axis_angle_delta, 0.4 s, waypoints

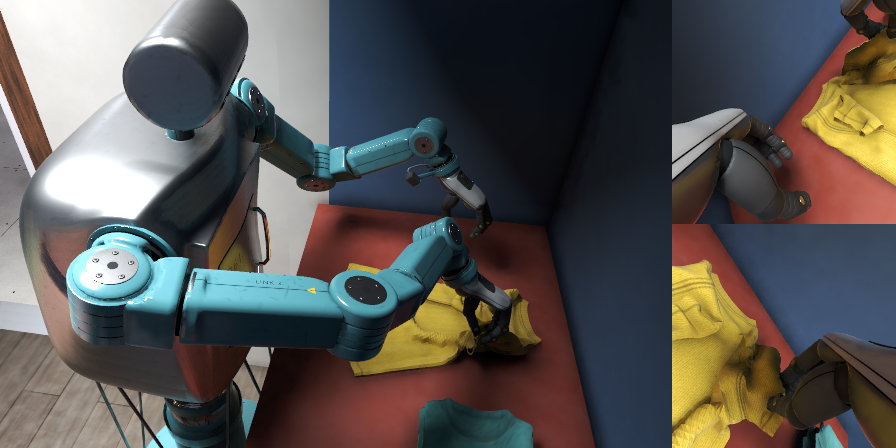R 570 53 83, 1 -26 -97, 100 2 0, 0, tips 16 41 123, 21 54 125, 7 51 124. L 532 319 122, 0 0 -100, -96 27 0, 42, tips 15 -19 124, 21 -75 125, 4 -75 125. Base. Camera 393 -643 886, -11 77 -63, 99 15 1

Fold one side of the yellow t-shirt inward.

right position: 0.4 -0.7 -0.1; rotation: 0.56 0.09 -0.82 1.8; thumb: 0.4 3.2 -1.8; index: -0.2 -2.5 -1.3; middle: -0.2 -1.0 -0.6
left position: 0.0 0.0 0.0; gripper: 4.2; thumb: 0.0 0.0 0.0; index: 0.0 0.0 0.0; middle: 0.0 0.0 0.0
base: 0.0 0.0 0.0
